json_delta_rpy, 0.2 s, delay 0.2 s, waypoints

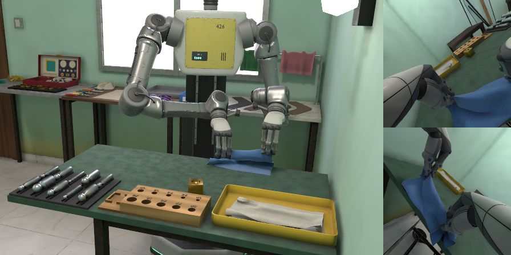R 447 50 807, 20 1 -98, 98 6 20, 0, tips 17 44 135, 25 56 136, 6 55 136, -11 51 132. L 533 186 861, 23 -8 -97, -92 31 -24, 0, tips 17 -41 135, 26 -53 135, 7 -53 136, -11 -51 132. Base. Camera 1780 -116 1303, -96 3 -28, 2 100 2

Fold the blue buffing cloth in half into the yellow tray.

{"right": {"position": {"x": 0.2, "y": -0.8, "z": 0.0}, "rotation": {"roll": 0.0, "pitch": 0.5, "yaw": 0.1}, "thumb": {"thumb_x": -2.0, "thumb_y": -5.0, "thumb_z": -1.0}, "index": {"index_x": 1.0, "index_y": 9.0, "index_z": 1.0}, "middle": {"middle_x": 1.0, "middle_y": 14.0, "middle_z": 0.0}, "ring": {"ring_x": 0.0, "ring_y": 16.0, "ring_z": 2.0}}, "left": {"rotation": {"roll": 0.0, "pitch": 0.2, "yaw": 0.0}, "grip": 0.01, "thumb": {"thumb_x": 2.0, "thumb_y": -19.8, "thumb_z": -7.0}, "index": {"index_x": -3.4, "index_y": 8.3, "index_z": -3.5}, "middle": {"middle_x": -0.9, "middle_y": 6.4, "middle_z": -3.2}, "ring": {"ring_x": 0.0, "ring_y": -0.7, "ring_z": 0.0}}, "base": {"forward": 0.0, "left": 0.1, "turn_left": 0.0}}
